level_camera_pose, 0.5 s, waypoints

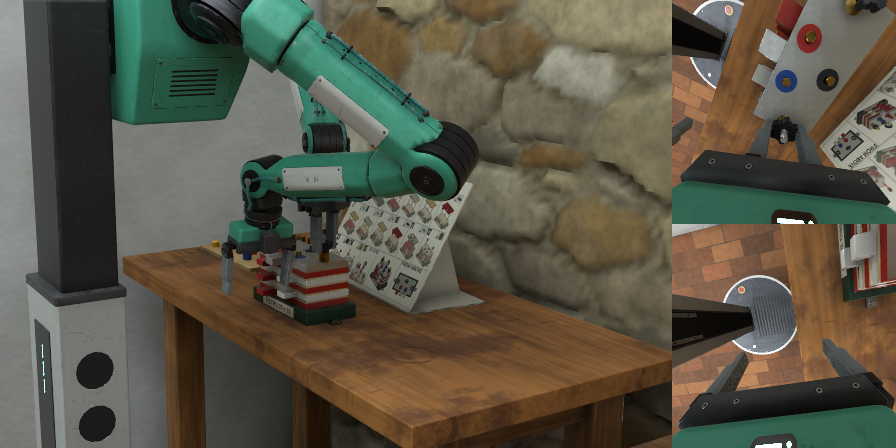R -146 511 1830, -11 98 15, 85 1 53, 110. L -22 480 2011, -1 100 0, 63 1 77, 34. Base. Camera 1457, 0 21 98, 100 0 0
R463628708489598515585501553110 L494620753499600500563501577034 B500500500

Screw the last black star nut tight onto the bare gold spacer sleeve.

L494619753500600501546499589046
